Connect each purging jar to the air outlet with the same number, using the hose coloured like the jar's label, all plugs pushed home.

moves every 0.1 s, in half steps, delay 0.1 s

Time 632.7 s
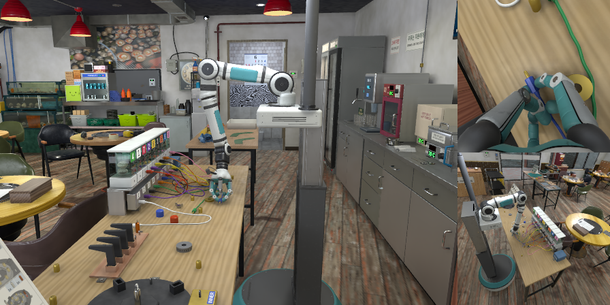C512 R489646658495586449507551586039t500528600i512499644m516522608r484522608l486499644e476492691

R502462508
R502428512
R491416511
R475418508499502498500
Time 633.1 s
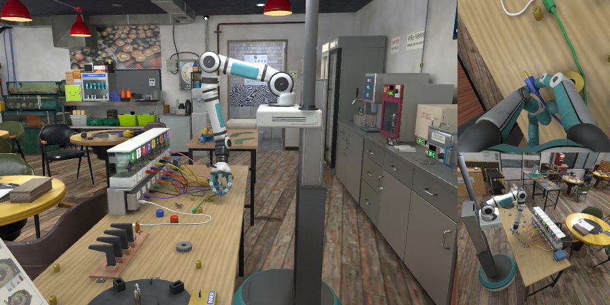C512 R488636659495586449508551586039t500528600i512499644m516522608r484522608l486499644e478483692

R454420506499506498500
R440418508500510500500
R439414519498514501500
R444412534498520501500
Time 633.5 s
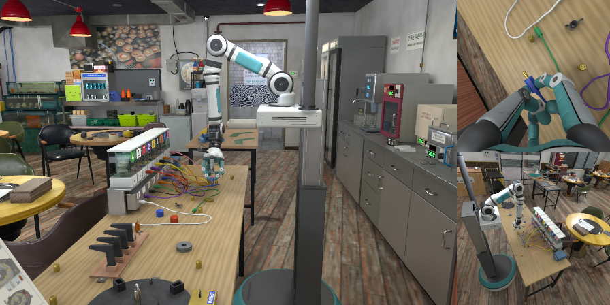C512 R475615661492586449514551585039t500528600i512499644m516522608r484522608l486499644e490460693

R449414545500522500500
R455414550500522500500
R458414555498522501500
R459416559498522501500
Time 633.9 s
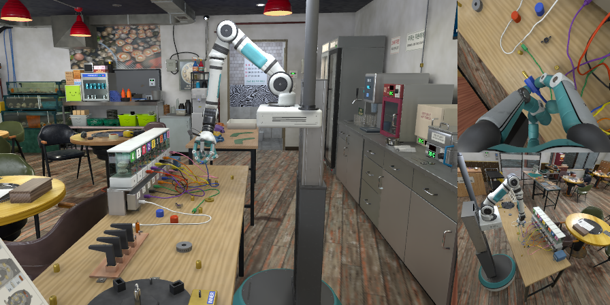C512 R464596672483586451528552581039t500528600i512499644m516522608r484522608l486499644e503445698

R462416560500522500500
R463416562500522500500
R465418563500522500500
R466420567499522498500
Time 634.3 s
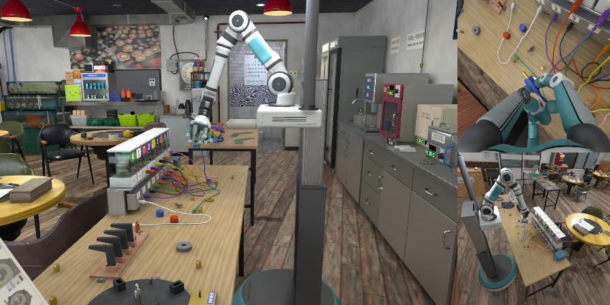C512 R456578686475585455541552575038t500528600i513499644m516522608r484522608l486499644e518435700

R467424571499522498500
R469428575500522500500
R472432580500522500500
R473436584500522500500
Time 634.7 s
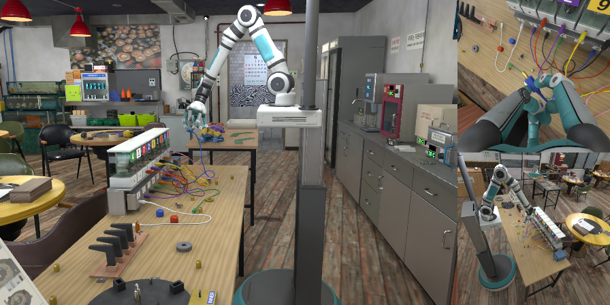C512 R449564700469586459552552568039t500528600i511499643m516522608r484522608l487499643e526431702

R473442590501522502500
R477448595501522502500
R482454598500522500500
R485462599500522500500
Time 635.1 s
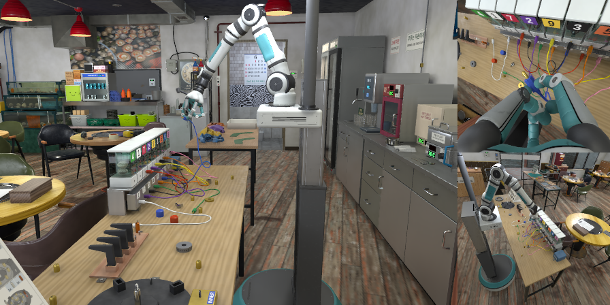C512 R442551723461585465564552557038t500528600i511499643m516522608r484522608l487499643e531429706

R486470603500522500500
R489476606501522502500
R491482607501522502500
R493488607500522500500
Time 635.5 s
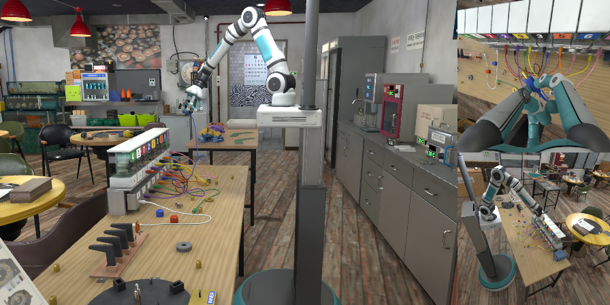C512 R439546747455585472572553545039t500528600i511499643m516522608r484522608l487499643e531431713

R493500607500522500500
R491510605501522502500
R488528596503522501500
R486548582502522499500
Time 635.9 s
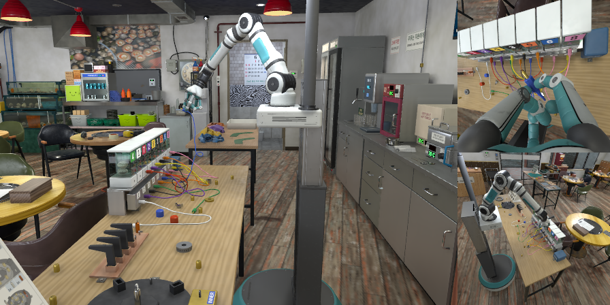C512 R436548770451585479578553533039t500528600i511499643m516522608r484522608l487499643e526438723

R485570559500522500500
R482586535501522502500
R482598510503522501500
R484602488503522501500
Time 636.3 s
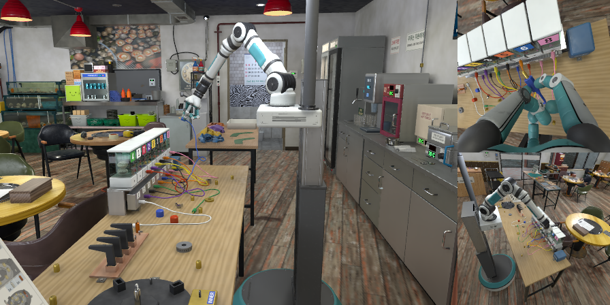C512 R432567779449585487583553519039t500528600i511499643m516522608r484522608l487499643e519448732

R484604474503522501500
R482604468502522499500
R480602469502522499500
R477602472501522502500
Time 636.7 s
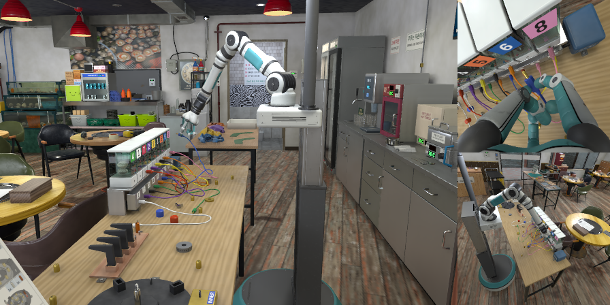C512 R427590774447585496585553505039t500528600i511499643m516522608r484522608l487499643e509458734

R471598473501522502500
R466592479502518499500
R460576485502510499500
R460556492501504502500
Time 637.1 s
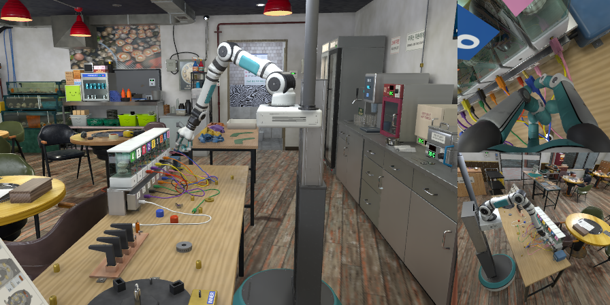C512 R421609770447585503585553495038t500528600i511499643m516522608r484522608l487499643e500469735

R475528495
hold
hold
hold
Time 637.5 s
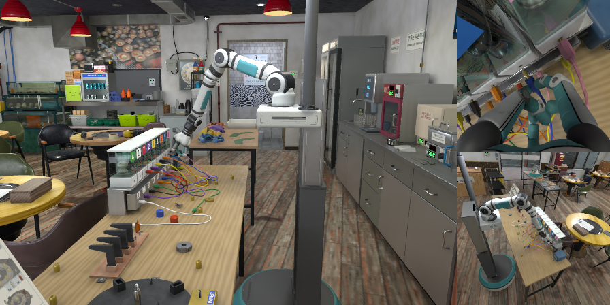C512 R416615769447585503584553494039t500528600i511499643m516522608r484522608l487499643e496477734

hold
hold
R500476527500502500500
R499454557500504500500
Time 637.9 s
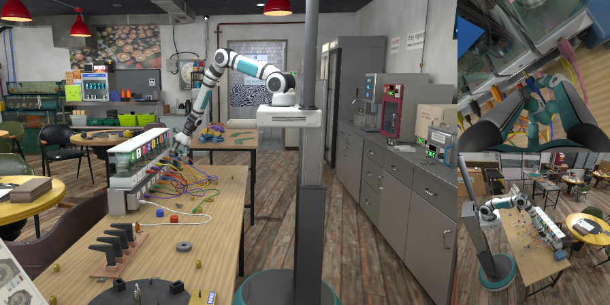C512 R416614770447585503584553494038t500528600i511499643m516522608r484522608l487499643e496477734

R507444577500506500500
R518448586499510498500
R528456592500512500500
R539466593502512499500
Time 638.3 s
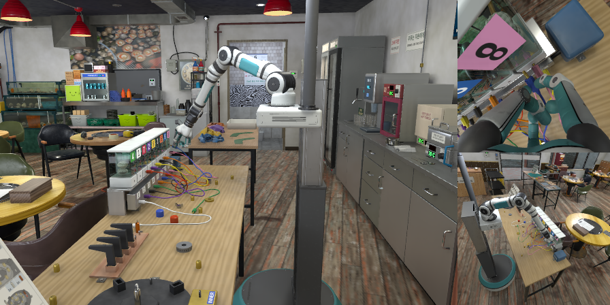C512 R418603788448585506584553489039t500528600i511499643m516522608r484522608l487499643e501473739

R549482590502510499500
R549496585500510500500
R548522573499512498500
R544544560501510497500
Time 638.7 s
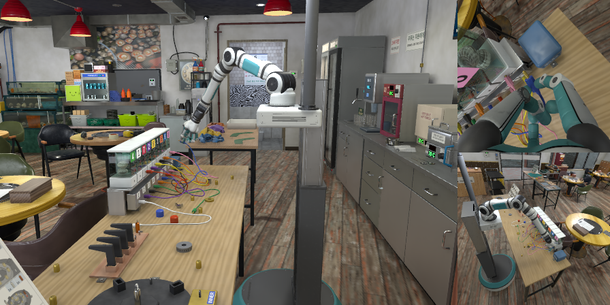C512 R429602809449585511583552481038t500528600i511499643m516522608r484522608l487499643e509476748

R538572541502510499500
R531588526500512500500
R527598513500512500500
R523600507502512499500
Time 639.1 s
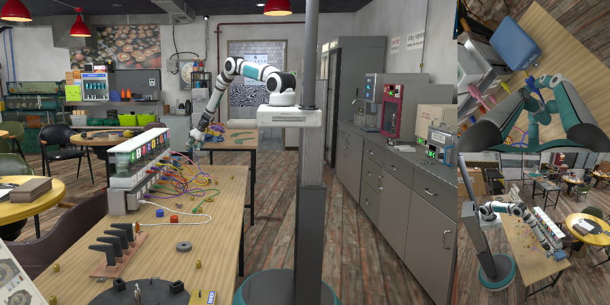C512 R435618816450586514582552475039t500528600i511500643m516522608r484522608l487499643e509486753

R518600503502508499500
R513596502502506499500
R511586501500506500500
R506568500500506500500
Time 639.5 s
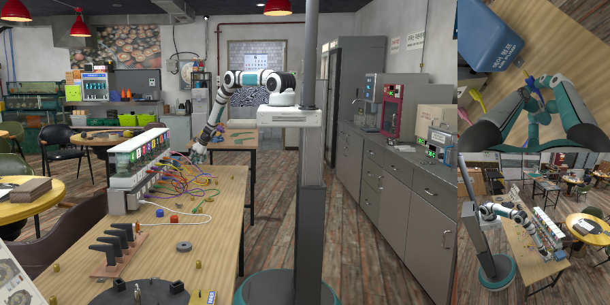C512 R439643818452586518581551470039t500528600i511500643m516522608r484522608l487499643e508508757

R504536499
R501510497
hold
hold
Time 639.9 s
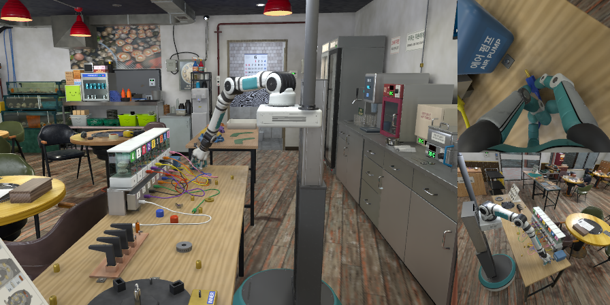C512 R439647818452586519580551469039t500528600i512500643m516522608r484522608l488497643e508513757

hold
hold
hold
hold
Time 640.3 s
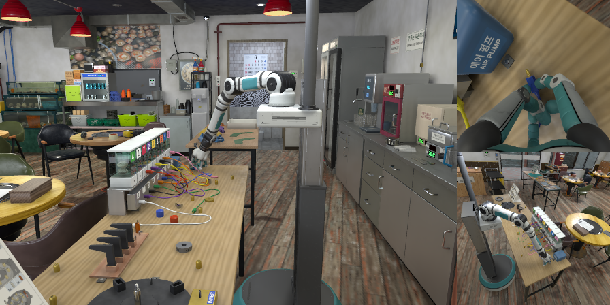C512 R439647818452586519580551469039t500528600i512500644m516522608r484522608l488497643e508513757

hold
hold
hold
hold
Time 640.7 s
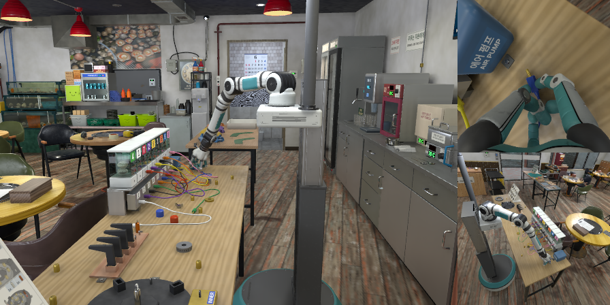C512 R439647818452586519580551469039t500528600i512501644m516522608r484522608l488497643e508513757

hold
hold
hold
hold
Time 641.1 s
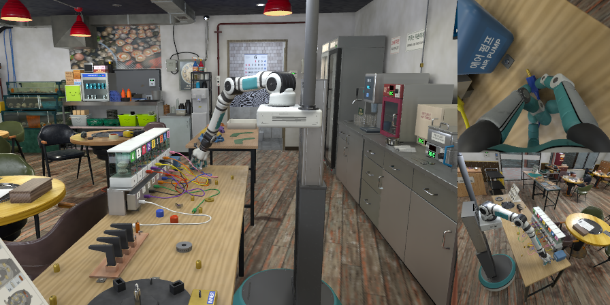C512 R439647818452586519580551469039t500528600i512501644m516522608r484522608l488497643e508513757

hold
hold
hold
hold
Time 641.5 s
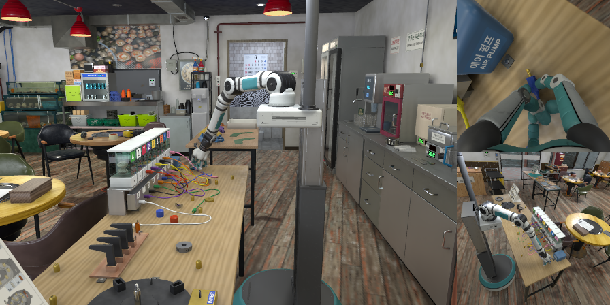C512 R439647818452586519580551469038t500528600i512501644m516522608r484522608l488496643e508513757

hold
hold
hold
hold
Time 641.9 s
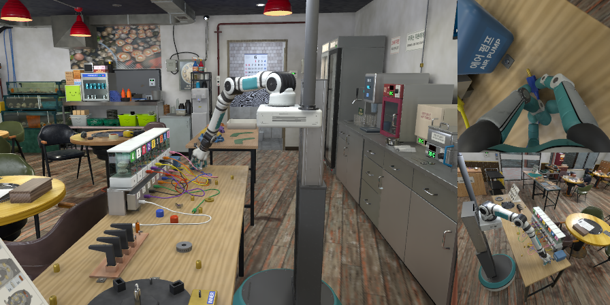C512 R439647818452586519580551469039t500528600i512501644m516522608r484522608l489496643e508513757

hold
R500508494501508502500
R501514491501514502500
R503512491
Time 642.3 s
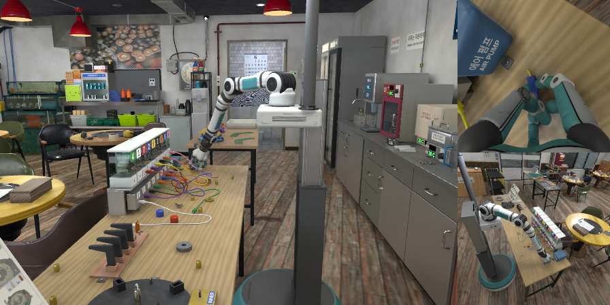C512 R439648818452585521578552466038t500528600i513501644m516522608r484522608l489496642e508514756

hold
Ri484501491l511506493
hold
Ri488500497l509505498
Ri482502488l515507489
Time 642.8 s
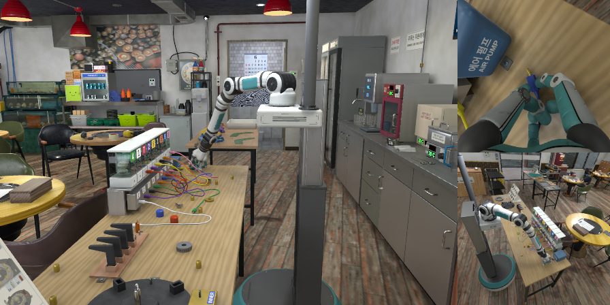C512 R439648818452585522577552464039t500528600i513500644m516522608r484522608l489495642e507513756

R502512493
Rl515507488
hold
hold
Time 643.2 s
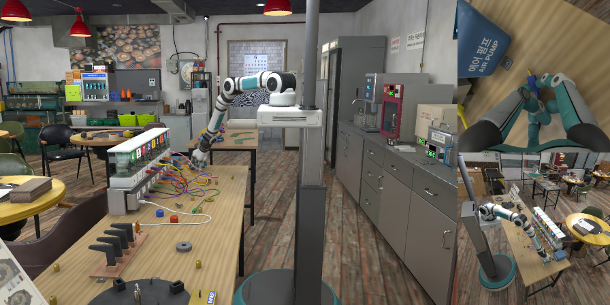C512 R439648818452585522577553464039t500528600i514500644m516522608r484522608l490495642e507514756

Ri481501489l514507490
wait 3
R504498492
R504490492
R503490495
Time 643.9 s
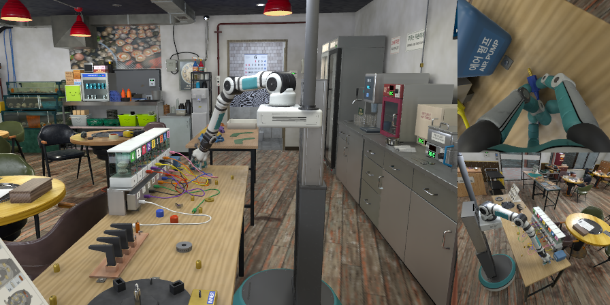C512 R439647817453585522577552464039t500528600i513503643m516522608r484522608l490496642e507512756

R503492497
hold
hold
hold
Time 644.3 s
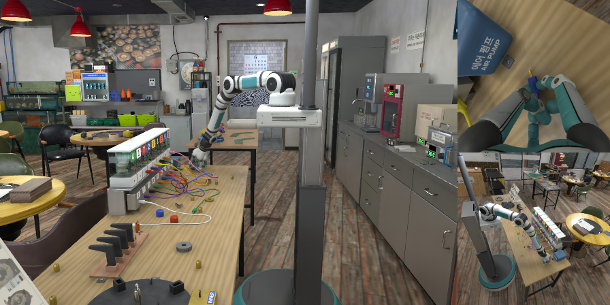C512 R439647817453585522577552464039t500528600i513503643m516522608r484522608l489497642e507511756

hold
R501496497
R501496496
hold
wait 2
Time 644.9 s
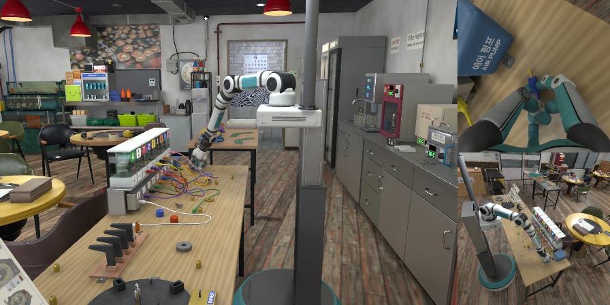C512 R439647817453585522577552464039t500528600i513503643m516522608r484522608l489497642e507511756

hold
hold
R493492483500496500500t500500499i489499494l509503494
R482488468499494498500
R477490461t500500499
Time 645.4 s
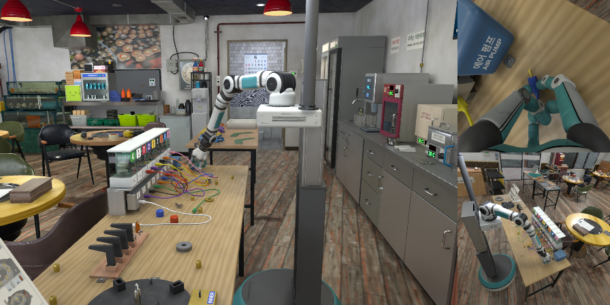C512 R438646815453586521578552465039t500528599i513504643m516522608r484522608l489497642e506509755

R480498462500498500500
R489504478
R498508492t500500501i493499497l506501497
R501510497
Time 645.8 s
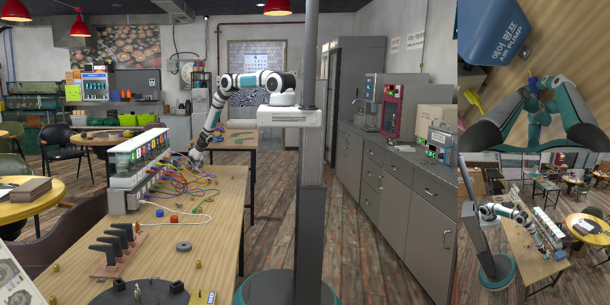C512 R434646809453586520579551466039t500528599i513504643m516522608r484522608l489498642e503509753

R501512497
R501508497
R503506497
hold
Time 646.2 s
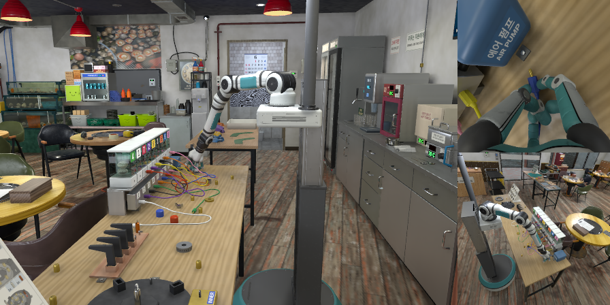C512 R434648809453586520579551466039t500528600i514503644m516522608r484522608l490496641e503511753

hold
Rt500500499i502498500l497499500
hold
Ri502497500
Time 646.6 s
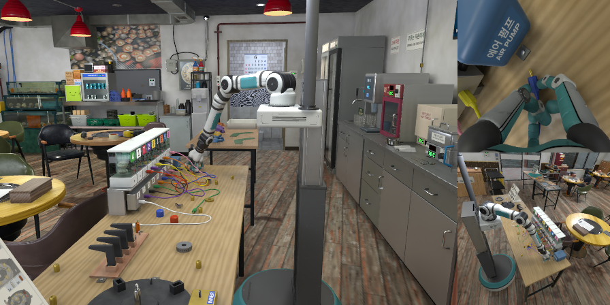C512 R434648809453586520579551466039t500528599i514503643m516522608r484522608l489495641e503511753

Rt500500501i502497500l497501500
Rl496501500
Ri502498500l496502500
Ri504499501l496502500
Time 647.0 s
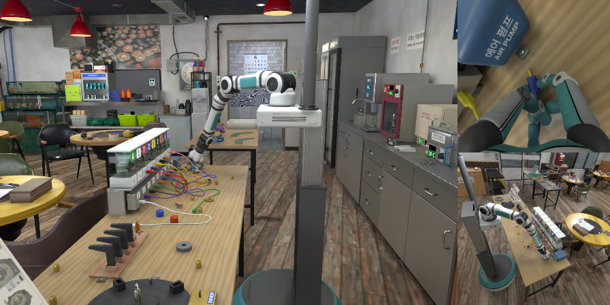C512 R434649809453586520579551466039t500528600i515500642m516522608r484522608l485495641e503511753

Rt500500499i505500502l496500500
Rt500499499i507501503l496498501
R502498499i507502503l498497501
Rt500500499i507503503
